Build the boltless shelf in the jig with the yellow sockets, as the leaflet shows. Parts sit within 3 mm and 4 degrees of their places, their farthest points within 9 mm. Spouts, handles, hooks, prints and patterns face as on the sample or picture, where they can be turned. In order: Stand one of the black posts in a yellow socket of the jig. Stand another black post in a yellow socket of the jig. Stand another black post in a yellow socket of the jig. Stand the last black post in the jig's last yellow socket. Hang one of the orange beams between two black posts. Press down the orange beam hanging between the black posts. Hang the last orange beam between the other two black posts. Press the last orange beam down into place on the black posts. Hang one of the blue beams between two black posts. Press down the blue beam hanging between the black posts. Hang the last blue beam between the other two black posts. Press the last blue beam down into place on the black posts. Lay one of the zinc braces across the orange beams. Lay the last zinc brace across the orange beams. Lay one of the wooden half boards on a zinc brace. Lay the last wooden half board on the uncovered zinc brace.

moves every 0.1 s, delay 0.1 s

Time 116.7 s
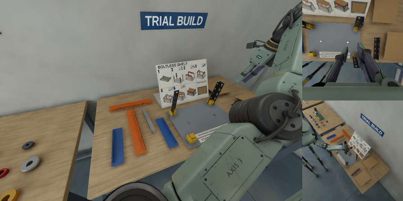C539 R610554367495596526593495536026e561542294 E480539

hold
hold
B500498500
B501494500
B502488500
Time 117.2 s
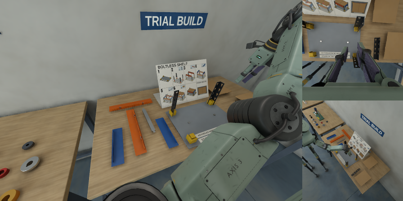C539 R610554367495596526593495536026e561542294 E480539

B504481500
B506475500
B507470500
B507466500
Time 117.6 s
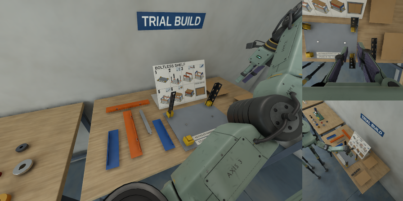C539 R610554367495596526593495536026e563542295 E480539

B508463500
B509460500
B510458500
B509457500
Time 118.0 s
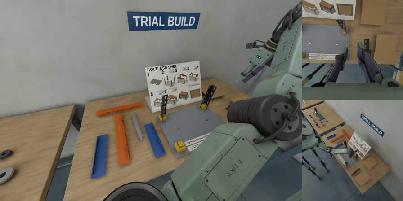C539 R610554367495596526593495536026e563542296 E480539

B509457500
B509457500
B509459500
B509461500
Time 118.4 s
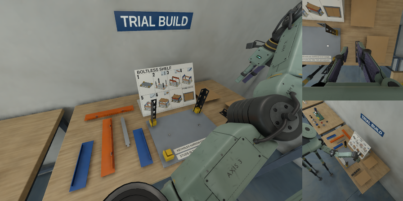C539 R610554367495596526593495536026e561542294 E480539

B508465500
B507469501
B505475501
B504481500
